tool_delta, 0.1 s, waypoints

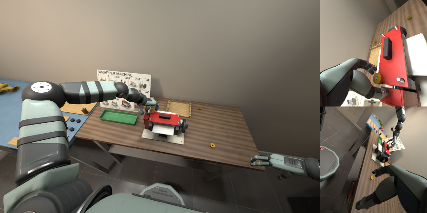R 430 497 92, 0 100 -1, -81 0 58, 79, tips 13 -7 104, 20 85 106, 5 85 105, -9 34 55. L -51 532 428, 0 100 -1, -83 -1 -56, 52, tips 16 -4 104, 20 -69 105, 5 -69 105, -8 -34 55. Base. Camera 685, 0 75 66, 100 0 0

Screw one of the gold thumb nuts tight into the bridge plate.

R501499500500500500501t500500500i499500500m500500500r500500500 L500501499500500500495t498495500i500500500m500501500r500500499 B500500500
